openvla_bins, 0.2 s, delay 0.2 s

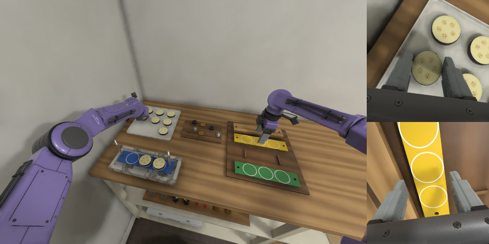R 381 66 692, 0 73 68, -25 66 -71, 66. L -244 -39 851, -7 14 99, 99 -8 8, 46. Base. Head -3 43. Camera 1447, 0 -73 -68

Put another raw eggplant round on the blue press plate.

128 128 128 128 128 128 180 132 154 94 128 108 108 120 128 128 128 128 128
